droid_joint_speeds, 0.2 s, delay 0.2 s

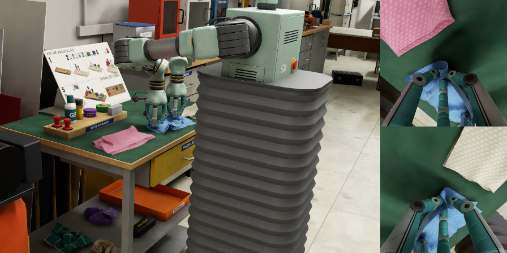R joints 73 42 -97 106 -135 90 40, 453 -206 820, 0 0 -100, -100 0 0, 2, tips 0 -8 147, 5 6 147, -10 5 144. L joints 78 4 -105 86 -128 88 59, 452 -45 819, 0 1 -100, 100 0 0, 4, tips 0 9 147, 6 -5 147, -10 -6 147. Torso joints 402. Base. Camera -469 1428 1382, 44 -85 -31, -88 -48 6

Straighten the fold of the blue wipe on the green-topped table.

[0.00, 0.00, 0.00, 0.01, -0.01, 0.00, 0.01, 0.64, 0.000, -0.078, 0.008, 0.097, 0.056, 0.015, -0.076, 0.045, 0.014, 0.00, 0.01, 0.00, 0.02, -0.01, 0.00, 0.01, 0.62, 0.000, 0.092, 0.007, 0.100, -0.058, 0.017, -0.090, -0.053, 0.013, 0.000, 0.000, 0.000, 0.00]
